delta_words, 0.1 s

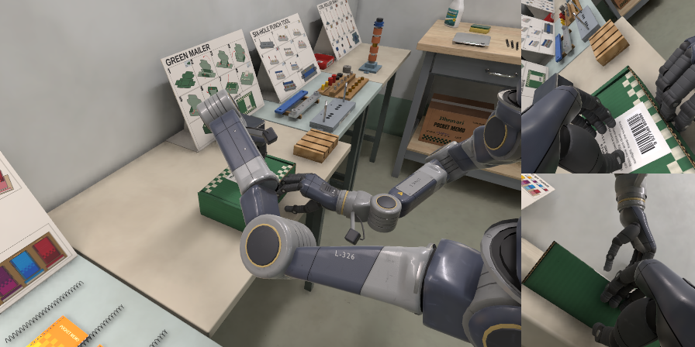R 62 564 658, -71 62 33, -56 -79 25, 28, tips 14 25 124, 21 68 125, 4 68 125, -12 69 121, -28 71 110. L -19 504 713, -3 100 2, -48 0 -88, 30, tips 15 -24 124, 21 -69 125, 4 -69 125, -13 -70 122, -27 -72 109. Base. Camera 1402, 0 59 81, 100 0 0

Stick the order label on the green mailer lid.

R right 0 close 1t500501500i500500500m500500500r500500500l500500500 L down 13 away 1 cw 1 open 1t500500500i500499500m500500501l500499500 B500500500
